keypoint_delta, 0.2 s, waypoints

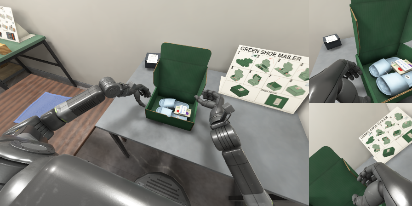R 211 424 376, -52 26 81, 84 1 54, 35, tips 15 22 124, 21 72 126, 4 72 126, -13 72 121, -28 74 109. L -50 528 432, 48 86 -17, -34 0 -94, 57, tips 15 -11 124, 21 -83 125, 4 -83 126, -12 -83 122, -27 -85 109. Base. Head 20 51. Camera 625, -1 79 62, 100 1 0

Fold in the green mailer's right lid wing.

R499500501497501498505501502t500500500i500499500m500501500r500499500l500500500 L503512499495498496493504487t500500500i498504500r500500500 B500500500 E501499
